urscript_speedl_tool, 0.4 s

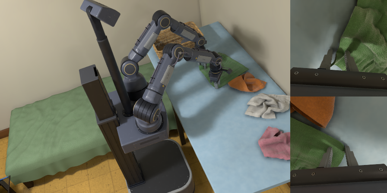R 161 1387 1450, 2 100 4, -45 4 -89, 31. L 96 1387 1655, 3 100 -3, 84 -4 -55, 30. Base. Camera 2201, -15 68 71, 98 22 0

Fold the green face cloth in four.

speedl(in_tool([0.001, -0.015, 0.000, -0.02, -0.01, 0.00]), a=5) # right
rq_move(216) # right
speedl(in_tool([-0.001, 0.014, 0.000, -0.01, 0.01, 0.00]), a=5) # left
rq_move(218) # left
set_base([0.000, 0.000, 0.000])
